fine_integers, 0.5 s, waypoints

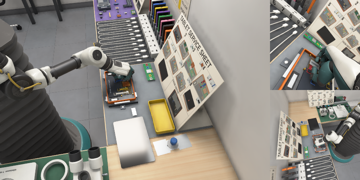R 437 -340 780, 9 -7 -99, 77 -63 11, 7, tips 17 31 106, 18 64 108, 7 43 74, -10 40 66, -21 39 59. Base. Camera -60 -851 1541, 48 43 -77, 65 -76 -2
43663,-33999,78014,27456,13041,747,742,1721,3109,10577,1778,6362,10820,655,4339,7391,-986,4033,6587,-2087,3943,5921,0,0,0

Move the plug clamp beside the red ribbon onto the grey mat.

43663,-33994,77824,27447,13043,741,0,1806,3948,10308,1923,5325,10414,657,4339,7140,-986,4033,6337,-2087,3943,5721,0,-2,0
